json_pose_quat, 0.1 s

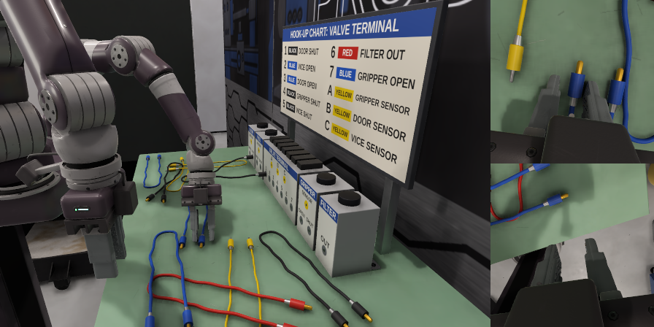R 248 -432 164, 0 0 -100, -18 -98 0, 30. L 404 -180 17, -7 -42 -91, -98 19 -1, 29. Base. Camera 345 -841 448, 23 91 -35, 97 -25 -1
{"right": {"position": [0.248, -0.432, 0.164], "rotation": [0.000, -0.996, 0.089, -0.002], "gripper": 0.030}, "left": {"position": [0.404, -0.180, 0.017], "rotation": [0.163, 0.621, -0.753, 0.141], "gripper": 0.029}, "base": [0.000, 0.000, 0.000]}

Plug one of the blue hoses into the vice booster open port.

{"right": {"position": [0.249, -0.432, 0.164], "rotation": [0.000, -0.996, 0.089, -0.001]}, "left": {"position": [0.402, -0.178, 0.013], "rotation": [0.162, 0.621, -0.754, 0.140], "gripper": 0.005}}
